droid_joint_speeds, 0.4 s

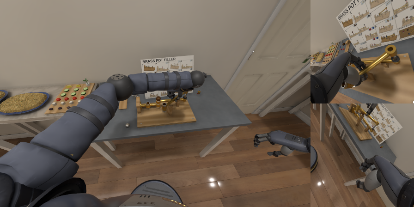R joints 99 103 -114 107 114 -50 -54, 381 -461 109, 0 0 -100, 71 71 0, 36, tips 14 21 124, 24 73 126, 6 73 125, -10 40 66, -21 39 59. L joints 86 -4 -93 65 56 -102 113, 602 -32 154, -4 0 -100, -68 -73 3, 12, tips 15 -32 124, 23 -60 125, 5 -59 125, -10 -43 56, -22 -42 51. Torso joints 756. Base. Camera 129 12 607, 67 11 -74, 16 -99 0

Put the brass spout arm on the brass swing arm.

[0.00, 0.00, 0.00, 0.00, 0.00, 0.00, 0.00, 0.62, 0.000, 0.000, 0.000, 0.000, 0.000, 0.000, 0.000, 0.000, 0.000, 0.000, 0.000, 0.000, 0.000, 0.000, 0.000, -0.04, -0.01, -0.02, -0.02, -0.03, 0.03, 0.01, 1.00, 0.000, 0.000, 0.000, 0.000, 0.000, 0.000, 0.000, 0.000, 0.000, 0.000, 0.000, 0.000, 0.000, 0.000, 0.000, 0.000, 0.000, 0.000, 0.000]
